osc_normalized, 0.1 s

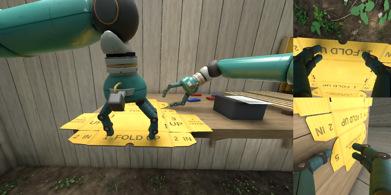R 670 -80 47, 10 78 -62, 9 61 79, 44, tips 0 -31 145, 12 30 147, -12 30 147. L 415 58 29, 17 -2 -98, -3 100 -3, 90, tips 0 54 146, 12 -53 147, -12 -53 147. Base. Head 3 14. Camera 193 5 172, 97 5 -24, 5 -100 0

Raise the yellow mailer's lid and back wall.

[0.001, 0.000, -0.007, 0.001, -0.001, -0.014, 0.30, 0.000, 0.000, 0.000, 0.000, 0.000, 0.000, 0.000, 0.000, 0.000, 0.003, -0.001, -0.034, 0.000, 0.000, 0.000, -0.43, 0.000, 0.000, 0.000, 0.000, 0.000, 0.000, 0.000, 0.000, 0.000, 0.000, 0.000, 0.000, 0.000, 0.000]
